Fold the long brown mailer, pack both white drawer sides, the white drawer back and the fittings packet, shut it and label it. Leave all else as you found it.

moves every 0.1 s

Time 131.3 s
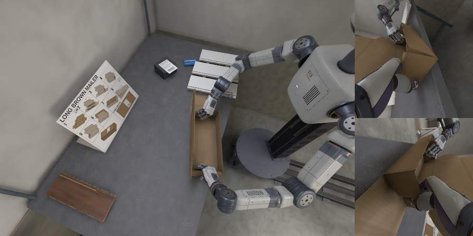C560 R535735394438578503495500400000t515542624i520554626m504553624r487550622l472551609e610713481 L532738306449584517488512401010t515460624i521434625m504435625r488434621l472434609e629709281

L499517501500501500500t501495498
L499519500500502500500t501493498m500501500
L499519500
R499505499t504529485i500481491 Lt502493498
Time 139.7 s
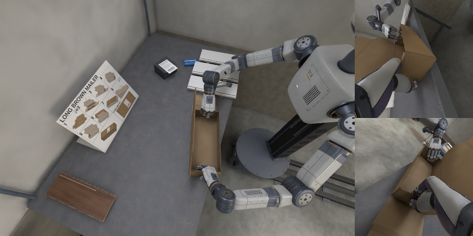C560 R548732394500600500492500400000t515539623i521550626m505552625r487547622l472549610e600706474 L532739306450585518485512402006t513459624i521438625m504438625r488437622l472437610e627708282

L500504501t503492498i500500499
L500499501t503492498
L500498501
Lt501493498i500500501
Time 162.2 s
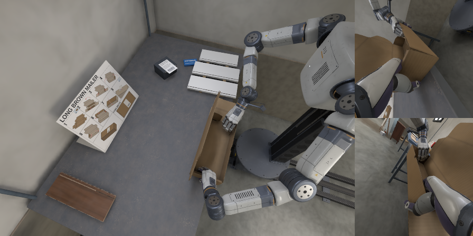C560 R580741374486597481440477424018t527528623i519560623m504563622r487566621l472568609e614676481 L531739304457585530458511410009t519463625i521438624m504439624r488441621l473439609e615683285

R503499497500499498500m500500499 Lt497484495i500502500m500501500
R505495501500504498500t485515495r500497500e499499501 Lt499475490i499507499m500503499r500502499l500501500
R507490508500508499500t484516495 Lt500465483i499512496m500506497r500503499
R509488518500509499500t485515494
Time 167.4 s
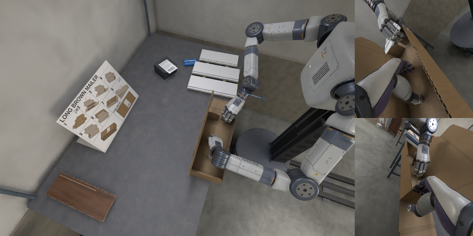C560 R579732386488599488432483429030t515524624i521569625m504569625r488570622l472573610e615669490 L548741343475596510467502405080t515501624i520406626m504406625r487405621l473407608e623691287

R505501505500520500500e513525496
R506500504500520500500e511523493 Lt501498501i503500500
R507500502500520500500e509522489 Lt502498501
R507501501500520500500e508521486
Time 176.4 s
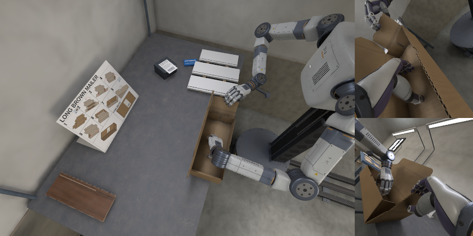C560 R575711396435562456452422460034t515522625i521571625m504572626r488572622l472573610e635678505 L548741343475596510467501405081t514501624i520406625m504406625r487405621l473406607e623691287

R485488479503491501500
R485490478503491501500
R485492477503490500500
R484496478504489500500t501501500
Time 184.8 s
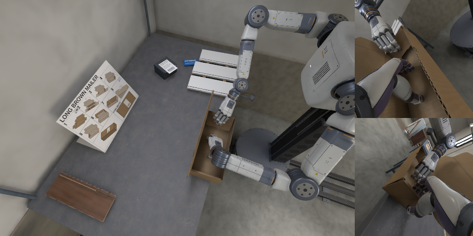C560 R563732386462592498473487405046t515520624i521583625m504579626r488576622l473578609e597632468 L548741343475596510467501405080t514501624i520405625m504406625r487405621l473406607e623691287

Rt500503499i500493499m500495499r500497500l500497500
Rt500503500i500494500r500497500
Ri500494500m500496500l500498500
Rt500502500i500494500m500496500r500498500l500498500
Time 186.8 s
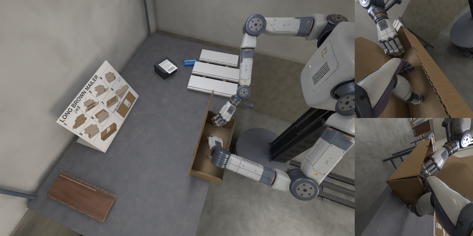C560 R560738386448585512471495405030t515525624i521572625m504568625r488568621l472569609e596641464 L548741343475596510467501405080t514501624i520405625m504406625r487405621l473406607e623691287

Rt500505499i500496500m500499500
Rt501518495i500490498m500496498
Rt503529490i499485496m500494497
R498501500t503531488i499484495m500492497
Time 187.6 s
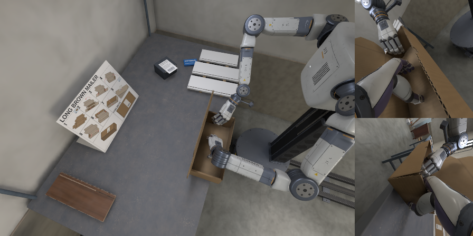C560 R561738388446584506474491404020t515531623i521567625m504565625r488563622l472565609e598645471 L548741343475596510467501405081t514501624i520406625m504406625r487405621l473406607e623691287

R499501501i500484495m500492497r500495498l500499500
Rt503526490i500482494m500489496l500497500
hold
hold
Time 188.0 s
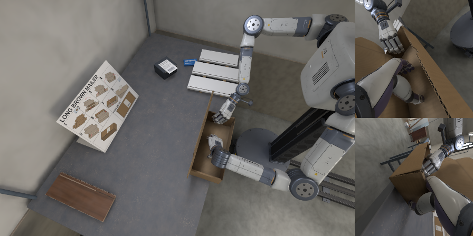C560 R561738389445584504475489404011t515535623i521561624m504560624r488560620l472563609e600648474 L548741343475596510467501405081t514502624i520406625m504406625r487405621l473406607e623691287

Ri499489496m500494498
Ri499491497
Ri499492497
R499500498m501496498
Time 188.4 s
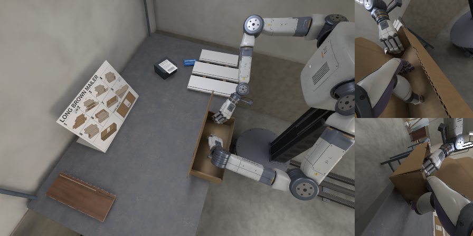C560 R561738389446584504475489404008t515536623i521559624m504559623r488559620l472562609e600647474 L548741343475596510467501405081t514502624i520406625m504406625r487405621l473406607e623691287

R499500499e503505506
R499499500t503526489i500489496m501493498r500498500l500497500e504507508
R500499501e504507508
R500499501m500492497l500497500e504506508
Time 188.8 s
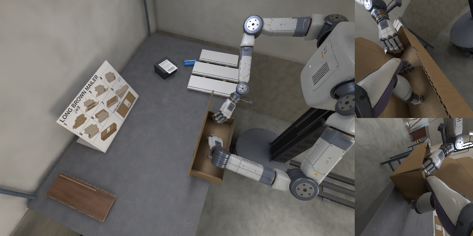C560 R561738390446584504475489404004t516539622i521558623m505558624r488559621l472560609e601649476 L548741343475596510467501405081t514501624i520406625m504406625r487405621l473406607e623691287

Rt501520492i499492498m500493498r500497499l500498500
Rt502522491i499490497m500492497r500496499l501498500
Rt502524489i499489496
Rt502526489i499487496m500490496l501497499
Rt502526488i499487495r501496499
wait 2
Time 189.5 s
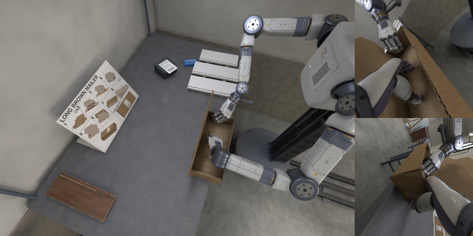C560 R561738389446584504476489404004t515538623i520557624m504557625r488558621l472559609e601650477 L548741343475596510467501405081t514501624i520405625m504406625r487405621l473406607e623691287

R499503500t502523490i500490496m501492496l501498500
R498507499t501518493i500493497m501493497l501499500e503512501
R498510499t500514495i501495498m500494497r500497499e505516503
R498513498t500512496i500497499m500495498r500498499e505518501
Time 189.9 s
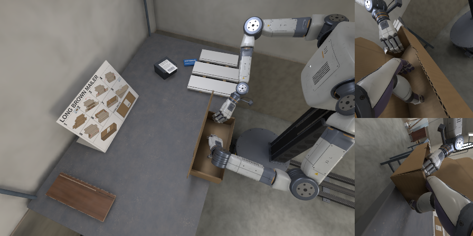C560 R561738389445584504475488404004t514537623i521557624m504557624r488558621l472559609e602652477 L548741343475596510467501405081t514502624i519406625m504406625r487405621l473406607e623691287

R498516498t501510497i500498500m500496498l500499500e506519502
R497518498t502511497i500497500m500498500r500500501e506521500
R497521498t503510497i500498499r500501500e506521499
R497522498i500499499m500499500l501499500e507522499
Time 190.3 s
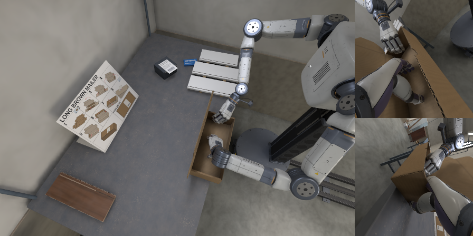C560 R561740388447585503475487404006t512534624i521555624m504555624r488558621l472558609e603656478 L549741343475596510468501405080t514502624i519406625m504406625r487405621l473406607e623691287

R497522499t504511497r500499500
Rt504512497r500501500l500499500 L498509500498500499500
hold
Rt505511497i500501500m500501500r499500500
Rr500501500l500499500
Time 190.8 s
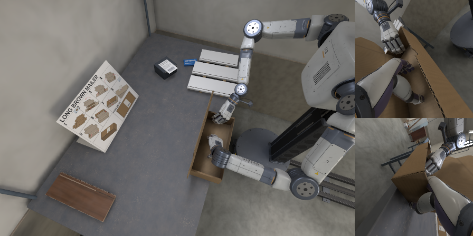C560 R561740388448585503474488404008t511532624i521555623m504555624r487558621l472557609e603657478 L549741343475596510468501405080t514502624i519407625m504406625r487405621l473406607e623691287

hold
Rr501500500
Ri500500501r500501500l500499500
Rt505511498
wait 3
R497512501
R497505501
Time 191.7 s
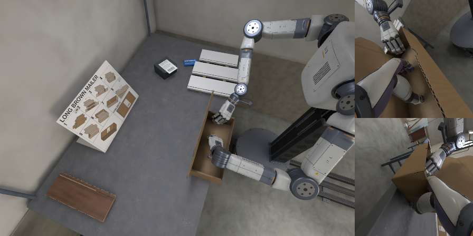C560 R561740388448585503474488404008t511532624i521556624m504556624r488560621l472556609e603656478 L549741343475596510468501405080t514502624i519407625m504406625r487405621l473406607e623691287

R497499500
R497494500 L499510499
R498494499
hold
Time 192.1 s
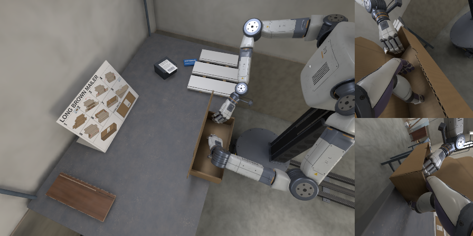C560 R561738389446584504475489404007t516534625i521556624m504556624r488560621l472556610e603655479 L548741343475596510468501405080t515501624i520406625m504406625r487405621l473406607e623691287

hold
hold
Re503506503
Re510519509
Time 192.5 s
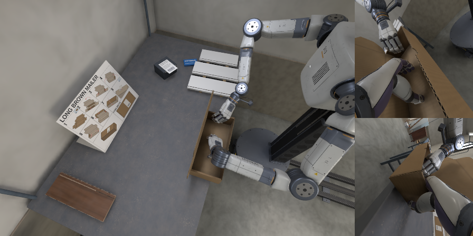C560 R561738389446584504475489404007t516534625i521556624m504556624r488560621l472556610e604656479 L548741343475596510468501405080t515501624i520406625m504406625r487405621l473406607e623691287

Re516529513
R499499498e520535513
Re522536510
Re524537507
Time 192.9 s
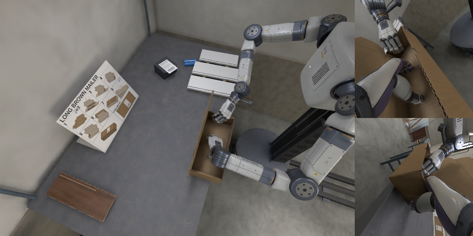C560 R561738389446584504475489404007t516534625i521556624m504556624r488560621l472556610e611669484 L548741343475596510468501405080t515501624i520406625m504406625r487405621l473406607e623691287

Re525537504
Re526537500
Re527536497
Re529536493
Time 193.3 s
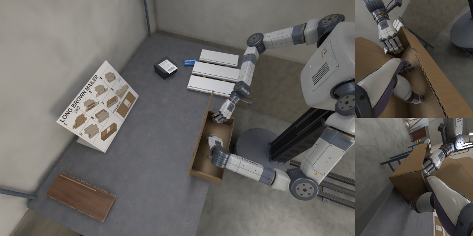C560 R561738389446584504475489404007t516534625i521556624m504556624r488560621l472556610e621683485 L548741343475596510468501405080t515501624i520406625m504406625r487405621l473406607e623691287

Re530536490
Re531536486
Re532534482
Re533533477
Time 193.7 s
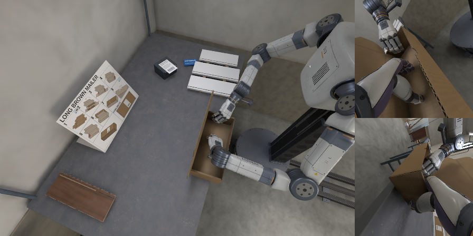C560 R561738389446584504475489404007t516534625i521556625m504556624r488560621l472556610e634698480 L548741343475596510468501405080t515501624i520406625m504406625r487405621l473406607e623691287

Re532530473
Re529526473
hold
Re508506491
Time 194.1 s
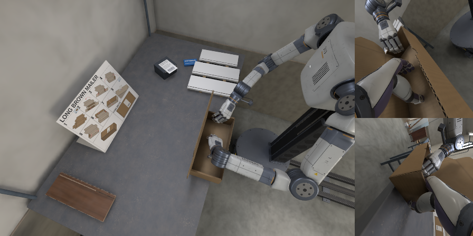C560 R561738389446584504475489404007t516534625i521556625m504556624r488560621l472556610e644707471 L548741343475596510468501405080t515501624i520406625m504406625r487405621l473406607e623691287

hold
hold
hold
Rt501515495i500497499m500498500 L500495500
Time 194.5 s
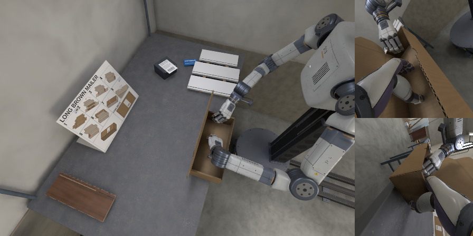C560 R561738389446584504475489404007t516534625i521556625m504556624r488560621l472556610e645708470 L548741343475596509468501405080t515501624i520406625m504406625r487405621l473406607e623691287

Rt502522491i500493497m500496498r500499500 L500480500
Rt501522491i500492497m500495498l501498499 L498461500i501500500
R500500501i499490496m500493497l501496499 L500451499500499500500
R497500505499499500500r500499500 L502454499502493499500
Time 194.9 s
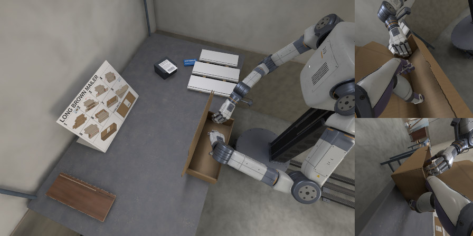C560 R560738388446584504476489404004t517537624i521557625m504556624r488559621l472556610e645708470 L548725343476597509469501405079t515500624i521406625m504406625r487405621l473406607e621687283

R492500510500497500500r500499500l501497499 L502462497504487498500
R487500513500496500500t501521492l501497499 L505472494506482496500
R485500515499495500500 L508479490507479496500
R484500516499495500500 L513487486507477496500
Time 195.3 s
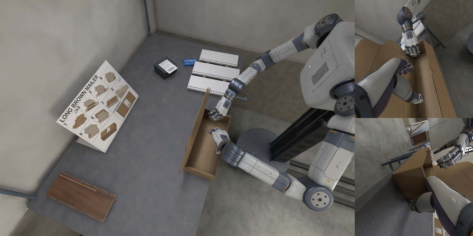C560 R555738394446584500482488402004t516537624i520556624m503556624r488558621l472556609e641704475 L551714340478597510496510401079t515500624i521406625m504406625r487405621l473406607e627683277

R483500518500494500500 L516492484507477496500
R482500519500493500500 L517497482507477496500
R481500520499493500500 L517501481507477496500
R480500520499493500500 L517503481507477496500
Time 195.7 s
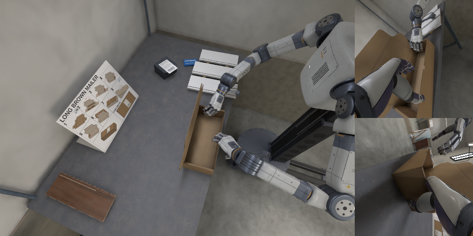C560 R547738401446584495491488401004t517537624i520557625m503556624r488558621l472555609e634696482 L558713332480597513529519406079t515500624i521406625m504406625r487405621l473406607e643681270

R480500520499493500500 L517502482507478496500
R479500520500493500500 L518502482506478496500
R479500520500494500500 L518502482506478496500
R480500519499494500500 L518502482507477496500
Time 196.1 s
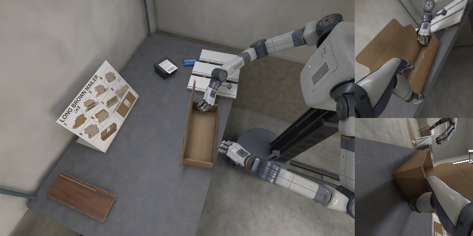C560 R539738410447584490501489401004t517537624i520557625m503556625r488558621l472555609e628690485 L565713325480597516559525423079t515500624i521406625m504406625r487405621l473406607e661682269

R480500518499493500500 L517502482507477496500e542512514
R481499517500493501500t500520492i500489496r500499500 L517503481507477496500
R482499516500494501500 L517503481506478496500
R483500514500495500500 L518502482506478496500
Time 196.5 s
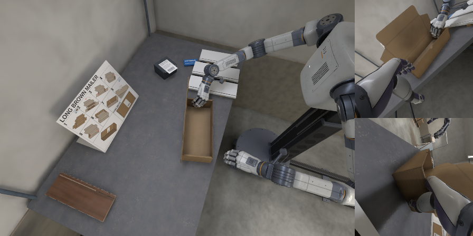C560 R531738417448584485510488401004t517537624i520557625m503556625r488557621l472555609e624687482 L572714317480596519582527449079t515500624i521406625m504406625r487405621l473406607e677686275

R485500512500495500500 L518502482507477496500
R487500511500495500500 L518502482507477496500
R489500510500496500500 L517502483506479496500
R494500506 L511501490504487498500
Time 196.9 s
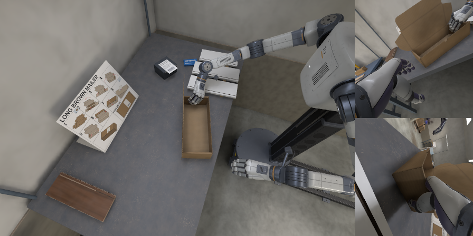C560 R526738421449584482516489402004t517537624i520557625m503556625r488557621l472555609e619685478 L579715310478595522594526479079t515500624i521406625m504406625r487406621l473406607e691690285

R498500502 L504501496501495499500
hold
hold
hold
hold
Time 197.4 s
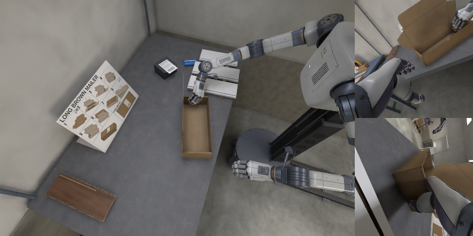C560 R526738421449584482516489402004t517537624i520557625m503556625r488557621l472555609e618684478 L580715310478595522595526481079t515500624i521406625m504406625r487405621l473406607e693690287

R501499500
R502499500t499519492i500488495m501493496r500499500l500499500
hold
R501500500499499500500
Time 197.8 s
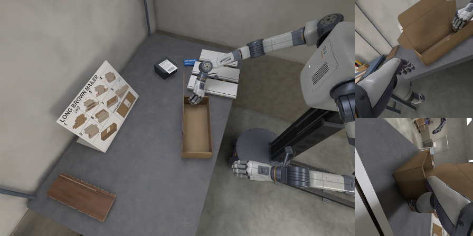C560 R526738421449584482516489402004t517537624i521557625m504555624r488556621l472555610e619684478 L580715310478595522595526481079t515500624i521406625m504406625r487405621l473406607e693690286

hold
hold
L485501516499498499500t500489500i500512500m500511500r500511500l500511502
L471501531498495497500t500488500i500513500m500512500r500512500l500512502e460526507
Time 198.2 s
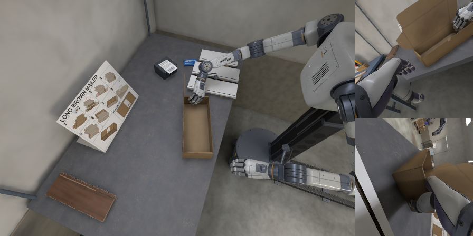C560 R526738421449584481517488402004t517537624i521556625m504555624r488556621l472555610e619684478 L576715314479596521595525482068t515495625i521412625m504411625r487411622l473412609e690692287

L463499539497494496500t500488500i500513500m500512500r500512500l500511501e448532511
L464499538497494496500t500491500i500505500m500505500r500505500l500504500e446529515
L465499539497494497500t500497500i500505500m500505500r500505500l500503500
L465500539498494497500t500497500m500504500r500504500
